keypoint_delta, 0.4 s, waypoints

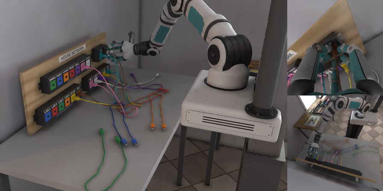R -167 523 1693, -92 24 32, 23 97 -8, 32, tips 0 -25 148, 22 -7 147, 14 19 147, -14 19 147, -22 -7 147. Base. Camera 707, 1 41 91, 100 -3 0

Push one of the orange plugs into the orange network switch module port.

R566408476531611490565583479t500502499i500501500m500500500r499500500l500500500
